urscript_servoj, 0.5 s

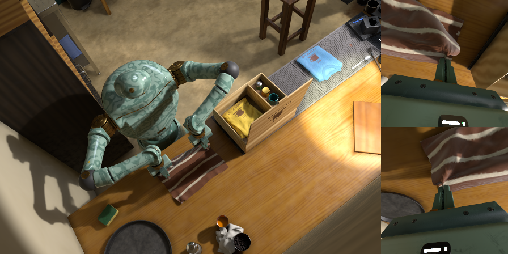R joints 124 39 -101 123 -116 97 -126, 456 -132 145, 19 1 -98, 0 100 1, 3. L joints 135 31 -114 121 -106 84 -119, 457 113 142, 19 1 -98, 0 100 1, 2. Torso joints 225. Base. Camera 1050 -140 1650, -43 15 -89, 59 79 -15
servoj([2.1586, 0.6732, -1.7680, 2.1496, -2.0248, 1.6984, -2.1991]) # right
rq_move(249) # right
servoj([2.3480, 0.5436, -1.9846, 2.1182, -1.8441, 1.4670, -2.0835]) # left
rq_move(250) # left
set_torso([0.225])
set_base([0.000, 0.000, 0.0000])

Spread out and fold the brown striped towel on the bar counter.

servoj([2.0443, 0.6367, -1.8357, 2.0165, -2.1152, 1.5861, -2.2259]) # right
rq_move(244) # right
servoj([2.2235, 0.5055, -2.0543, 2.0062, -1.9655, 1.3587, -2.0707]) # left
rq_move(255) # left
set_base([0.000, 0.000, 0.0001])
